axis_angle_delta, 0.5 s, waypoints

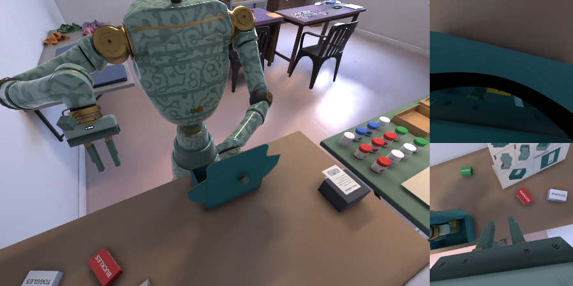R 416 -338 314, 49 0 -87, 0 -100 -1, 30. L 444 6 23, -1 0 -100, 0 -100 0, 48. Base. Camera 825 -201 723, -64 26 -72, 41 91 -2

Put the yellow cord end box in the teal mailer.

right position: 0.1 0.0 0.0; rotation: 0.48 0.87 0.09 0.1
left position: -0.1 0.0 -0.8; rotation: 0.98 -0.22 -0.02 0.7; gripper: 5.9
base: 0.0 0.0 0.0
